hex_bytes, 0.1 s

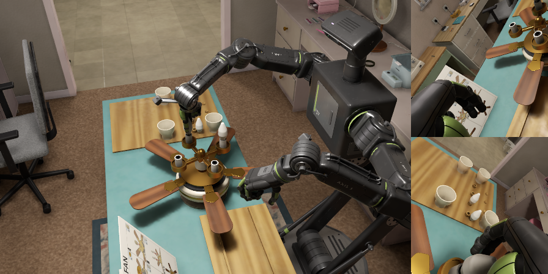R -103 946 1244, 0 100 -2, 2 2 100, 32, tips 17 21 124, 24 67 125, 6 68 125, -10 43 56, -22 42 50. L 118 852 783, 0 100 1, 92 0 -39, 49, tips 15 -15 124, 24 -78 125, 6 -79 126, -9 -40 66, -22 -39 60. Base. Camera 1220, -2 63 78, 100 4 0

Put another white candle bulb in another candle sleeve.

8087FF8057F68005978997FC8167FF7FE80E8008008008008008008008008008008008008008008008007E6800800800800800800800800800800800800800800800800800800
